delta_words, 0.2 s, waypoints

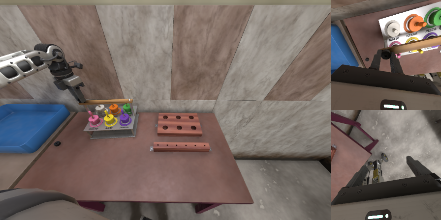R 449 289 26, 0 100 0, 81 0 -59, 110. L -420 330 437, 0 100 0, 92 0 -40, 25. Base. Camera 1342, 0 68 73, 100 0 0

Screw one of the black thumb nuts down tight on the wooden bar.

R right 0 L cw 22 close 12 B500500500
